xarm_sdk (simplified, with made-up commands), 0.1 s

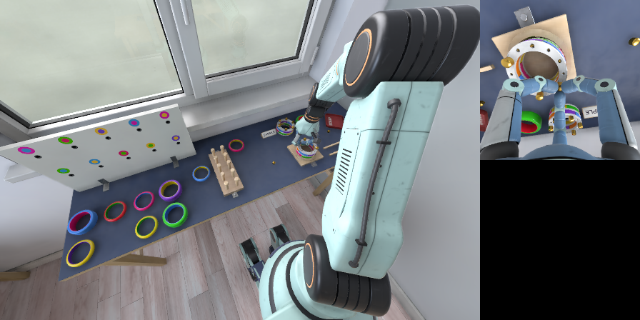R 385 -267 57, 0 1 -100, 70 72 0, 7, tips 0 -12 132, 10 5 132, -10 5 132. Base. Camera 43 183 640, 51 -22 -83, -39 -92 0
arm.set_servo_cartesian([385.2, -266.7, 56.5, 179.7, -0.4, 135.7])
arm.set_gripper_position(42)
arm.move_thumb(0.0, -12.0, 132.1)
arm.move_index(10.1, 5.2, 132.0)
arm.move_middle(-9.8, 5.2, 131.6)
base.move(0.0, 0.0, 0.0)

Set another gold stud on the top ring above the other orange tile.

arm.set_servo_cartesian([385.2, -266.7, 57.0, 179.7, -0.4, 135.7])
arm.set_gripper_position(0)
arm.move_thumb(0.0, -8.5, 130.1)
arm.move_index(6.6, 2.2, 130.0)
arm.move_middle(-6.3, 3.2, 129.6)
base.move(0.0, -0.1, 0.0)
